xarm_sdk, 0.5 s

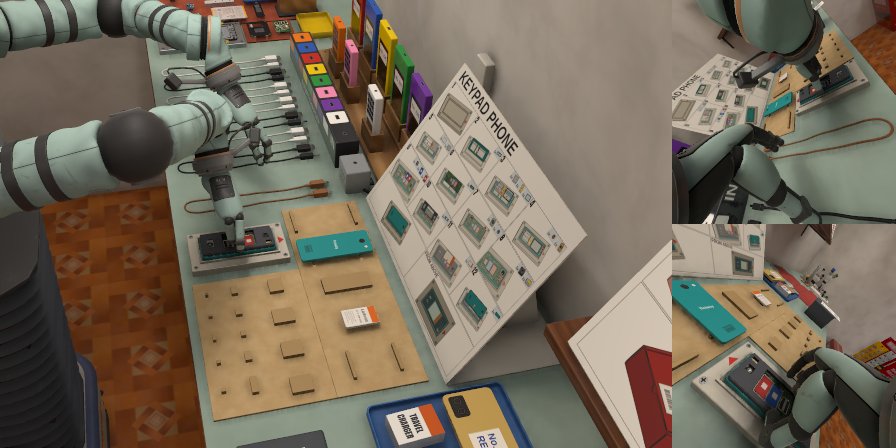R 541 -151 31, 10 -1 -100, 0 -100 1, 30, tips 13 10 91, 13 69 92, 6 36 62. L 582 37 70, 0 0 -100, -57 82 0, 81, tips 13 10 103, 18 -89 104, 3 -90 105. Base. Camera 431 -1106 922, 21 71 -67, 97 -25 4
right.set_servo_cartesian([541.0, -151.0, 30.9, 179.7, -5.5, 0.1])
right.set_gripper_position(316)
right.move_thumb(13.0, 10.2, 91.1)
right.move_index(13.1, 69.0, 91.7)
right.move_middle(5.6, 36.4, 61.7)
left.set_servo_cartesian([582.4, 37.1, 70.3, -180.0, 0.0, -145.3])
left.set_gripper_position(850)
left.move_thumb(12.7, 10.3, 103.3)
left.move_index(17.8, -89.0, 104.3)
left.move_middle(3.5, -89.5, 105.2)
base.move(0.0, 0.0, 0.0)

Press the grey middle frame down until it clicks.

right.set_servo_cartesian([540.7, -150.6, 31.0, 179.7, -3.7, -0.2])
right.set_gripper_position(256)
right.move_thumb(12.9, 14.4, 91.1)
right.move_index(13.1, 65.0, 91.7)
right.move_middle(5.6, 36.4, 61.5)
left.set_servo_cartesian([582.4, 37.2, 70.3, -180.1, 0.0, -145.3])
